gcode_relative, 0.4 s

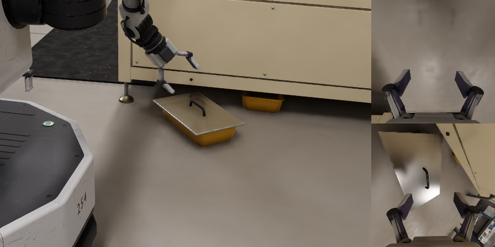R 712 -346 165, 23 -60 -77, 50 -60 62, 89. L 537 104 158, 0 0 -100, 0 100 0, 96. Camera -715 -532 724, 89 11 -44, 14 -99 5

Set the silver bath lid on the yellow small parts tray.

T1 G91 G1 X-1.0 Y2.5 Z6.7 A0.0 B0.0 C0.0 S95.7
T2 G91 G1 X0.0 Y0.1 Z0.0
